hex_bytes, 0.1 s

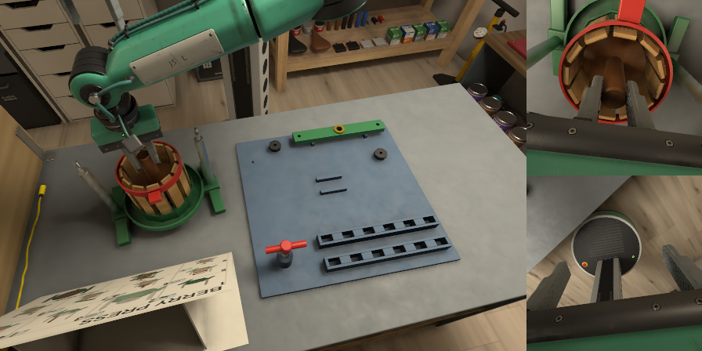R -378 354 667, 0 100 0, -95 0 30, 110. L -256 498 384, 0 100 2, -94 1 -35, 27. Base. Camera 684, -1 83 56, 100 2 0

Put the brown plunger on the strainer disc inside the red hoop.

80080080080080080000080C7FB831800800800D56800800800
